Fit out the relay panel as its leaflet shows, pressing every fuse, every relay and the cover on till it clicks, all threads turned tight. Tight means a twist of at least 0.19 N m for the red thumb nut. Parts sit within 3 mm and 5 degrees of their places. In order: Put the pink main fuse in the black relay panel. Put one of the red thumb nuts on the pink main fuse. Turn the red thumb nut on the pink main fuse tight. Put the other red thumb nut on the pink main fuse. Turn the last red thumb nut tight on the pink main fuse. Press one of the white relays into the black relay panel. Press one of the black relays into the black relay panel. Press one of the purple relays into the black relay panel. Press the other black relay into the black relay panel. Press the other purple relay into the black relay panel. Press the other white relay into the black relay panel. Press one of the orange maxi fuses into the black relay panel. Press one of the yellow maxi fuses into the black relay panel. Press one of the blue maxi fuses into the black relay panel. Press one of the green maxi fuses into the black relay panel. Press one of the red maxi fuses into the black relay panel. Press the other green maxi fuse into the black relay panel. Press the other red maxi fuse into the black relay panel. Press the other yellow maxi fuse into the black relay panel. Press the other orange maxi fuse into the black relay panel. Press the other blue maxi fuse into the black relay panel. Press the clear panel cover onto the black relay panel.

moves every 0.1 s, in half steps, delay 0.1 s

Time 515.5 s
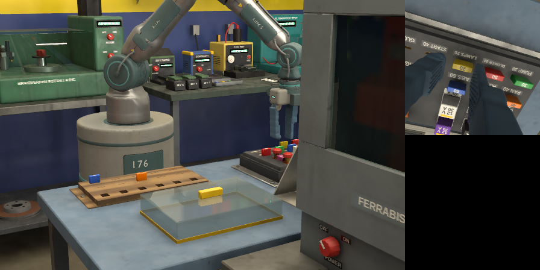C514 R566607671500600500587500549036e495485698

R403474452
R389486444
R382496440
R382498440
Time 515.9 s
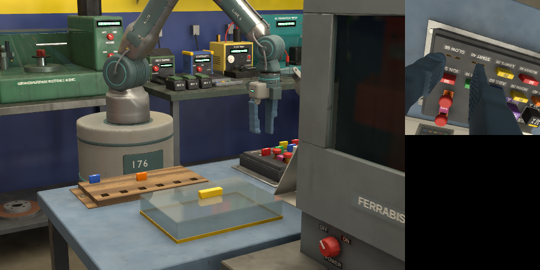C514 R545604659500600500587500549036e482478695

R383500443
R381500442
R382500440
R382500440
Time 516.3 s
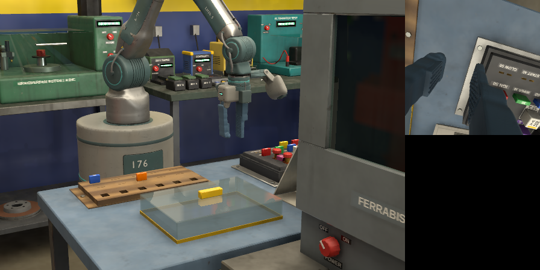C514 R522604647500600500587500549036e470473691

R382500440
R381500439499502502500
R382500437
R383500438
